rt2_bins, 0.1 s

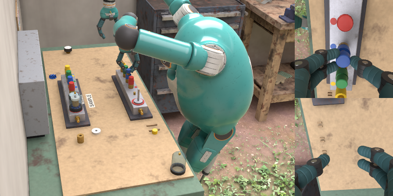R 420 -299 201, 0 0 -100, 99 17 0, 43, tips 0 -31 145, 12 29 147, -12 29 147. L 335 -61 130, 0 0 -100, 98 18 0, 15, tips 0 17 145, 12 -14 146, -12 -15 146. Base. Camera 444 1580 973, -11 -85 -52, -99 10 5

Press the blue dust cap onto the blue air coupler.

0 128 128 128 128 128 128 168 128 128 128 128 128 128 128 128 128 128 128 126 128 128 128 255 128 128 128 128 128 128 128 128 128 128 128 128
